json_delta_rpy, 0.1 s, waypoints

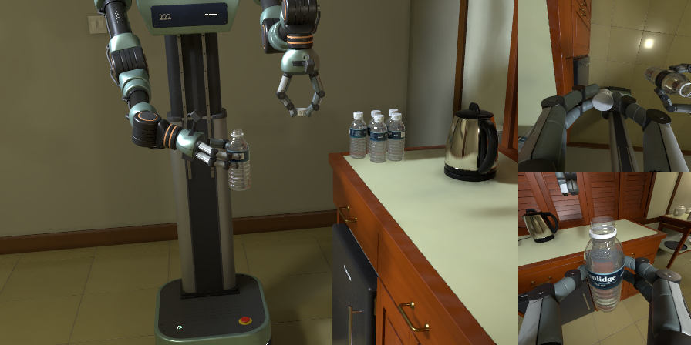R 666 85 190, 33 91 -26, 94 -35 0, 44, tips 0 -30 145, 12 30 146, -12 31 146. L 658 245 290, 0 0 -100, 6 -100 0, 19, tips 0 18 145, 12 -15 145, -12 -21 147. Camera 2090 -8 642, -94 10 -33, 12 99 -4

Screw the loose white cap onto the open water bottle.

{"right": {"position": {"x": 0.2, "y": 0.5, "z": 0.1}, "rotation": {"roll": 0.1, "pitch": -0.4, "yaw": 0.6}, "grip": 0.23, "thumb": {"thumb_x": 0.0, "thumb_y": 30.6, "thumb_z": -11.8}, "index": {"index_x": 0.0, "index_y": -23.4, "index_z": -7.3}, "middle": {"middle_x": 0.0, "middle_y": -24.5, "middle_z": -7.3}}, "left": {"position": {"x": 12.6, "y": -77.6, "z": 5.1}, "rotation": {"roll": 0.0, "pitch": -0.4, "yaw": -0.7}, "grip": 0.04, "thumb": {"thumb_x": 0.0, "thumb_y": -15.0, "thumb_z": -6.5}, "index": {"index_x": 0.0, "index_y": 6.2, "index_z": -2.1}, "middle": {"middle_x": 0.0, "middle_y": 16.4, "middle_z": -6.1}}}
